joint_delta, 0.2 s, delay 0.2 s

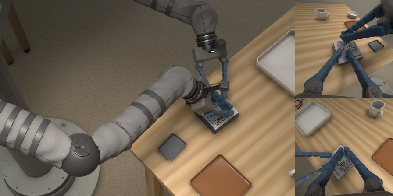R joints 73 23 -90 75 -157 65 44, 752 -91 75, 64 7 -76, 11 -99 -1, 3. L joints 58 8 -52 37 -96 64 -93, 730 -29 53, 24 -81 -54, -96 -28 0, 14. Camera 564 -750 1315, -4 49 -87, 100 4 -2

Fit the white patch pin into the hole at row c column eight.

R518506502516511520489497 L497492498478498499488501
